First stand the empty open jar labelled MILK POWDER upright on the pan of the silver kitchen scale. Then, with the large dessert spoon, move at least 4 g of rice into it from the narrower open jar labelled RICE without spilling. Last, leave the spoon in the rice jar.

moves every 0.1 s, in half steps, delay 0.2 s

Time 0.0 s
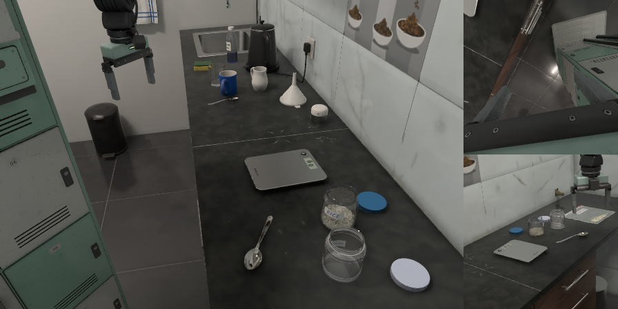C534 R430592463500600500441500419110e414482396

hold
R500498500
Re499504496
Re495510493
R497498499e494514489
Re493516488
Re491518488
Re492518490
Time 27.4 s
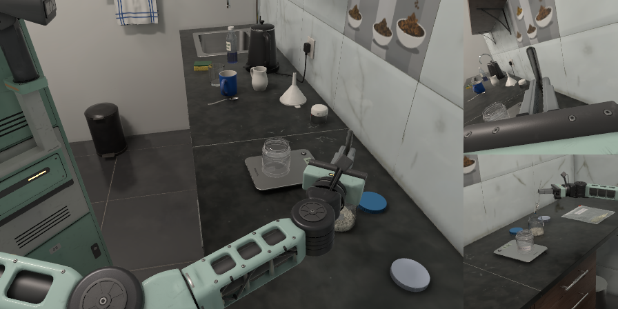C534 R557607405549492587587500451009e449617322

R499566503502502499500
R501572502
R500572504500502500500
R500564504
R498548501
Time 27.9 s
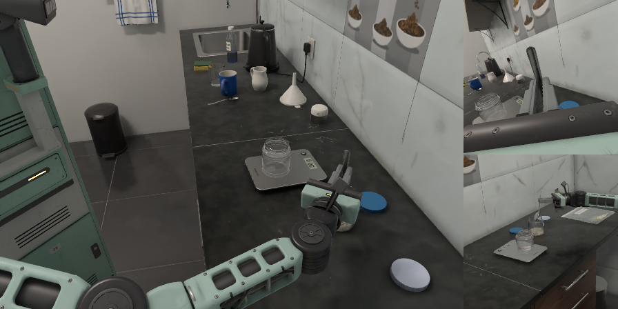C534 R557622406550492586587500450009e448625325

R498534501
R499528503
R499524503
R498514501
hold
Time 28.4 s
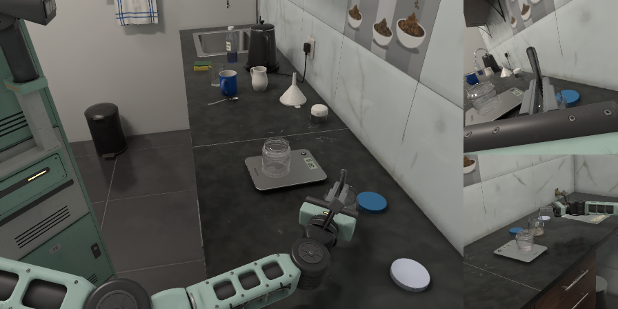C534 R558634406550492586586501450009e447631329

hold
hold
hold
hold
hold
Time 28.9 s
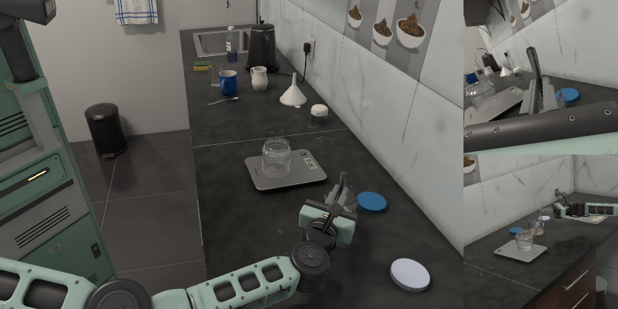C534 R558635406550492586586501450009e447632330

hold
hold
hold
hold
hold
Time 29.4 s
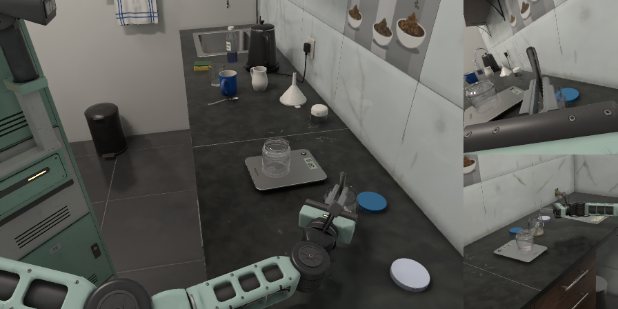C534 R558635406550492586586501450009e447632330

hold
hold
hold
R498498501500500500540
R498498501500500500540
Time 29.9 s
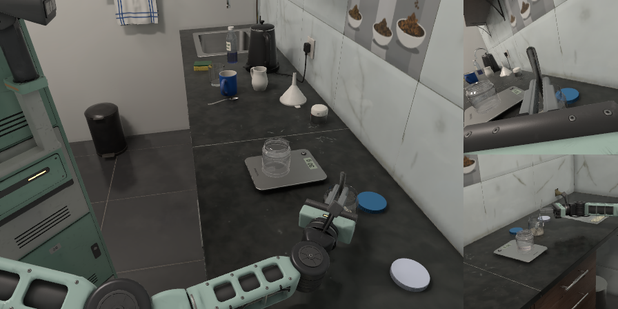C534 R558635406550492586586501450009e447632330

R498498501500500500540
R497498503500500500540
R497498503500500500540
R498498501500500500528
hold
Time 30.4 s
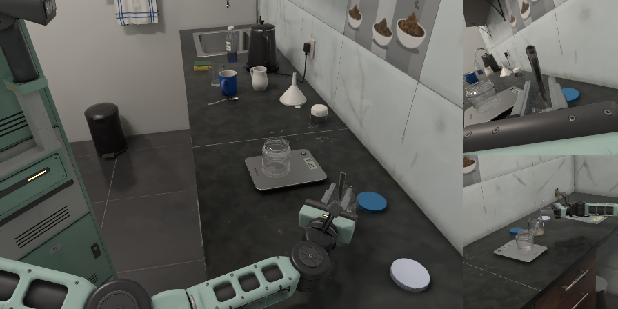C534 R557635406550492586586501450042e447632330

hold
hold
hold
hold
R500496500496512508500
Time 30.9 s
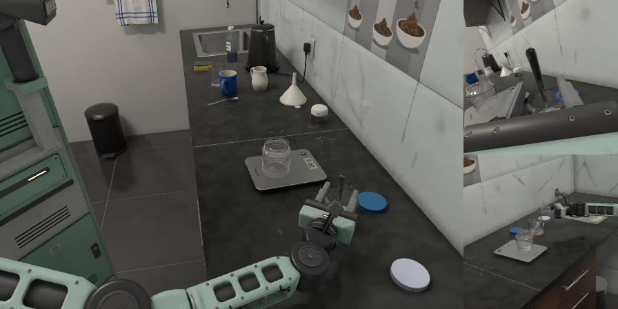C534 R557635406550492586586501450055e447632330

R502494499492526518500
R501492497490536525500
R500492500489540528500
R499494498490540529500
R502498493490542529500e522330501
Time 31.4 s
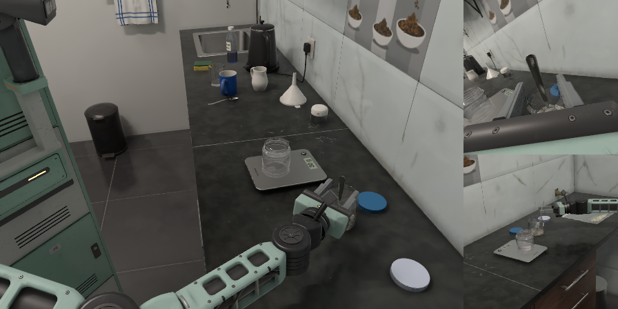C534 R558634406569507572572510431055e447623317

R501500491488546532500
R501500491486548533500e507322583
R501494487487550528500
R502490489494554513500
R502488493499556496500
